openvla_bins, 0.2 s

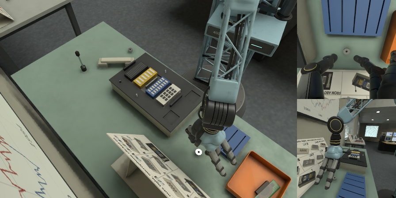R 211 189 849, 3 55 83, 69 59 -42, 48, tips 0 -39 176, 30 125 157, 0 32 178, -30 121 160. Base. Camera 899, -3 -55 -84

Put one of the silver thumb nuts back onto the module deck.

130 137 138 128 127 125 73 128 130 128 128 130 127 128 132 129 128 128 128 128 128 128
